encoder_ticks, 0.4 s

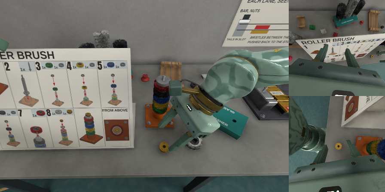R joints 134 41 -121 128 -70 49 -55, 391 -64 89, -17 51 -85, 95 31 0, 60. L joints 150 74 -94 119 -111 108 -3, 481 317 303, 51 -16 -84, -29 -96 0, 55. Torso joints 184. Base. Head 0 46. Camera 220 0 416, 70 0 -72, 0 -100 0
3575,2520,674,3510,1247,2605,1426,60,3759,2891,977,3407,784,3280,2014,55,184,0,0,2048,2049,2569

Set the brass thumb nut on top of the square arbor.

3543,2506,666,3504,1231,2591,1405,60,3759,2891,977,3407,784,3280,2015,55,184,0,0,2048,2048,2569
